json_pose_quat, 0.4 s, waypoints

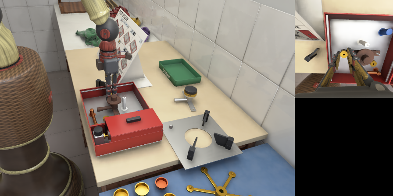R 470 -92 54, 0 0 -100, 29 -96 0, 24. Base. Camera 473 -925 632, 15 80 -58, 99 -15 5
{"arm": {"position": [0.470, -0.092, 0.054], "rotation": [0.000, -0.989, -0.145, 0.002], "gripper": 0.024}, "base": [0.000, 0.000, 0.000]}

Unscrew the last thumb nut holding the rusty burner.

{"arm": {"position": [0.471, -0.093, 0.055], "rotation": [0.000, -0.804, -0.594, 0.000], "gripper": 0.021}}
